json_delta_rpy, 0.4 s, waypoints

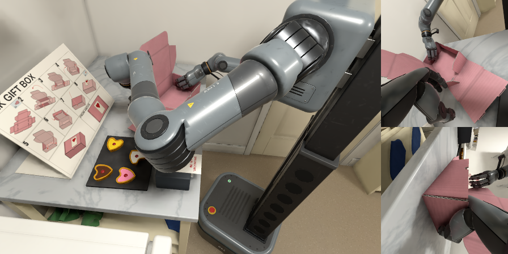R 536 -102 27, 77 -2 -64, 2 100 -1, 7, tips 16 35 123, 24 57 124, 6 59 124, -14 60 122. L 528 216 107, 25 12 -96, 3 99 13, 52, tips 16 -13 124, 27 -80 125, 6 -81 124, -16 -81 121. Base. Camera 32 660 646, 35 -61 -71, -83 -55 6

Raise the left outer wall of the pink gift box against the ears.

{"right": {"position": {"x": -0.6, "y": 1.9, "z": -11.5}, "rotation": {"roll": 0.0, "pitch": -2.9, "yaw": -0.5}, "grip": 0.00, "thumb": {"thumb_x": 1.0, "thumb_y": 7.8, "thumb_z": -2.2}, "index": {"index_x": 0.0, "index_y": -1.5, "index_z": -0.6}, "middle": {"middle_x": 0.0, "middle_y": -2.4, "middle_z": -0.8}, "ring": {"ring_x": 0.0, "ring_y": -3.2, "ring_z": -1.2}}, "left": {"position": {"x": -34.6, "y": -13.0, "z": -47.2}, "rotation": {"roll": 0.1, "pitch": 0.1, "yaw": 7.5}, "thumb": {"thumb_x": 0.1, "thumb_y": 0.3, "thumb_z": 0.0}, "index": {"index_x": 0.5, "index_y": -0.2, "index_z": 0.0}, "middle": {"middle_x": 0.0, "middle_y": -0.3, "middle_z": 0.0}, "ring": {"ring_x": -0.1, "ring_y": -0.5, "ring_z": 0.0}}, "base": {"forward": 0.0, "left": 0.0, "turn_left": 0.1}}
